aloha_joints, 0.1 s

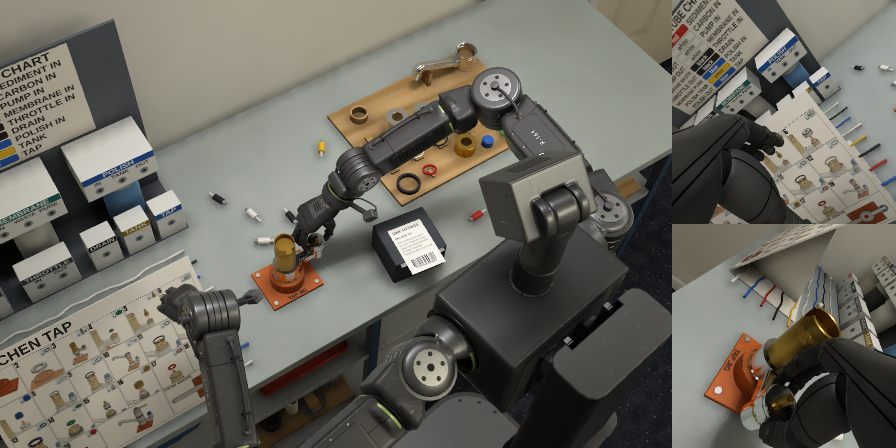R joints 94 17 -110 94 88 -35 6, 487 78 97, 0 -2 -100, 31 95 -2, 29, tips 12 19 104, 20 61 106, 5 61 105, -8 34 48, -18 34 44. L joints -67 80 94 124 86 -81 25, 393 410 301, 0 0 -100, -100 0 0, 81, tips 13 10 103, 18 -89 104, 3 -90 105, -11 -90 102, -24 -88 86. Torso joints 702. Base. Camera -259 667 1597, 42 -36 -83, -65 -76 1
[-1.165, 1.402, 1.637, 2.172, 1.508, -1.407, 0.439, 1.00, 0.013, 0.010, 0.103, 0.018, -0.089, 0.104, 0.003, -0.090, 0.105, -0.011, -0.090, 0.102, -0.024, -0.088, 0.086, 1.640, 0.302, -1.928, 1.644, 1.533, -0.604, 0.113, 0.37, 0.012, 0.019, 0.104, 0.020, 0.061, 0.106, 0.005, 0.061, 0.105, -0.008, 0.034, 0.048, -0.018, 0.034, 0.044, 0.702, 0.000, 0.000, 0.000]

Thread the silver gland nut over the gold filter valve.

[-1.169, 1.402, 1.638, 2.174, 1.507, -1.405, 0.440, 1.00, 0.013, 0.010, 0.103, 0.018, -0.089, 0.104, 0.003, -0.090, 0.105, -0.011, -0.090, 0.102, -0.024, -0.088, 0.086, 1.615, 0.283, -1.896, 1.793, 0.940, -0.871, 1.102, 0.18, 0.014, 0.033, 0.101, 0.019, 0.054, 0.104, 0.005, 0.054, 0.103, -0.009, 0.035, 0.047, -0.018, 0.034, 0.043, 0.702, 0.000, 0.000, 0.000]
